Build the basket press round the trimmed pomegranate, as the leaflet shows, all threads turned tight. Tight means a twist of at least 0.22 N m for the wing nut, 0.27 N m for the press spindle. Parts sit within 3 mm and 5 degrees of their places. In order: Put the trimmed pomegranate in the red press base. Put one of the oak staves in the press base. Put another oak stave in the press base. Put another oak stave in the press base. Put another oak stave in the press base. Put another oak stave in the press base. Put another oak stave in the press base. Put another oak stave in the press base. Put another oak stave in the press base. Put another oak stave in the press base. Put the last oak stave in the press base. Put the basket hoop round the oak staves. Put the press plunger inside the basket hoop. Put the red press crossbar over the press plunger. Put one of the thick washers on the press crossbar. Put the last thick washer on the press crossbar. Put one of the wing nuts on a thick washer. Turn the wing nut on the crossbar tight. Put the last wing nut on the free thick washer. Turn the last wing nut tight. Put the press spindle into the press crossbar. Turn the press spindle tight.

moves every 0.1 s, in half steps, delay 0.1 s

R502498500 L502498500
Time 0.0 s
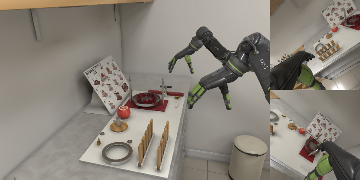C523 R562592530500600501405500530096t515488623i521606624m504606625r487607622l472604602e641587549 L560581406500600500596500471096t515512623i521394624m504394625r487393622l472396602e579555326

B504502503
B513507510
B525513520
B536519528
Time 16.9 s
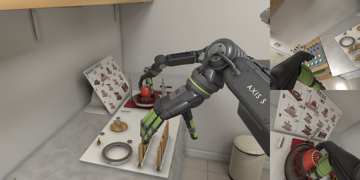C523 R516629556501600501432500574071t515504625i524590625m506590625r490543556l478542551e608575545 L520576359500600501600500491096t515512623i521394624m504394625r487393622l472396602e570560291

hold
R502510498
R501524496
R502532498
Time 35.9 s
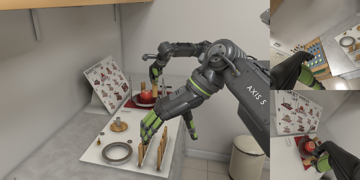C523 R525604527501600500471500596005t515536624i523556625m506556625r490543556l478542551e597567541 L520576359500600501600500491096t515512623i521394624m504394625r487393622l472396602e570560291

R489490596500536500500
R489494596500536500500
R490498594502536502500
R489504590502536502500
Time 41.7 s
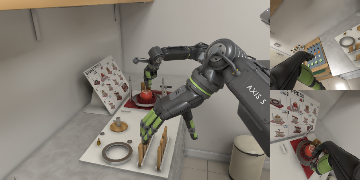C523 R517611530501600501477499597022t515528624i524565626m506566625r490540566l479539559e591570539 L520576359500600501600500491096t515512623i521394624m504394625r487393622l472396602e570560291

R496504401498464500500e473490485
R495504401498462498500
R496506401500462498500
R496504401500464500500
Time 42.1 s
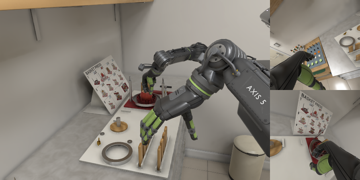C523 R516612508501600501451500587022t515528624i524565626m506566625r490540566l479539559e585568536 L520577359500600501600500491096t515512623i521394624m504394625r487393622l472396602e570560291

R496508401498464500500
R497510403498462500500
R497510403498462500500e460500471
R497512403498464500500e456498466
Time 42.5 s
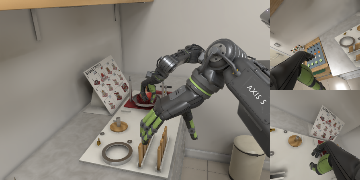C523 R514614487501600501429500571022t515528624i524565626m506566625r490540566l479539559e576569531 L520576359500600501600500491096t515512623i521394624m504394625r487393622l472396602e570560291

R497516403500464500500e456498464
R497520405500462500500
R496522411498464500500
R496526421498468500500
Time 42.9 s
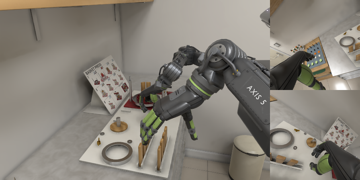C523 R513618466501600502412500548022t515528624i524565626m506566625r490540566l479539559e566569523 L520576359500600501600500491096t515512623i521394624m504394625r487393622l472396602e570560291

R500528447498476500500
R501524473498486500500
R502512491498494502500
hold
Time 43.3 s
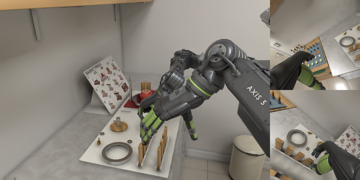C523 R512624453501600501405500531022t515528624i524565626m506566625r490540566l479539559e561573517 L520576359500600501600500491096t515512623i521394624m504394625r487393622l472396602e570560291

R503500504500500500500
hold
R502500502
R502510502
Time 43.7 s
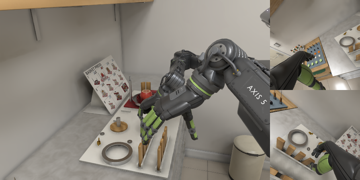C523 R512624453500600501405500531022t515528624i524565626m506566625r490540566l479539559e561573517 L520576359500600501600500491096t515512623i521394624m504394625r487393622l472396602e570560291

R502524502t500504500i500494500m500495500
R500530502
R500528502t500504500i500493499m501495500e500510502
R502516502t500503501i500493500m501495500
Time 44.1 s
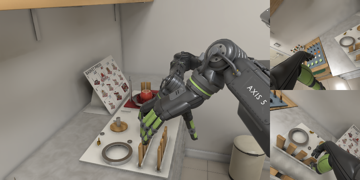C523 R512629453500600501405500531016t515531624i524561626m506562625r490540566l479539559e561576517 L520576359500600501600500491096t515512623i521394624m504394625r487393622l472396602e570560291

R502504500t500503500m500495500
Rt500504500i500494500m500495500
Rt500501500i500499499m500495500
R502498502t500504499i499496499m500499499
